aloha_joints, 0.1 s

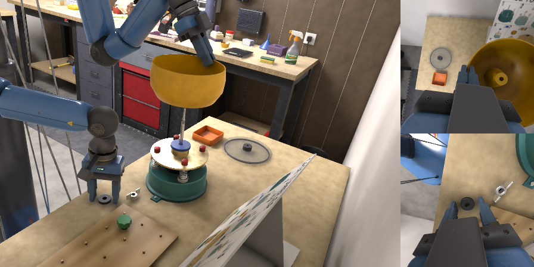R joints -31 7 76 0 -83 -90, 415 -17 15, 0 0 -100, 86 51 0, 50. L joints 5 10 133 -3 -108 -12, 524 263 365, 57 9 -82, -6 -99 -15, 6. Torso joints 845. Camera 904 -464 572, -40 79 -47, 85 51 12
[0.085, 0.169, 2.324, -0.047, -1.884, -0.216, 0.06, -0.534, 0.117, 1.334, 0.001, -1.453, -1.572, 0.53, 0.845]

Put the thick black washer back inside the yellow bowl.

[0.088, 0.169, 2.326, -0.040, -1.886, -0.213, 0.00, -0.533, 0.111, 1.339, 0.003, -1.445, -1.574, 0.11, 0.845]
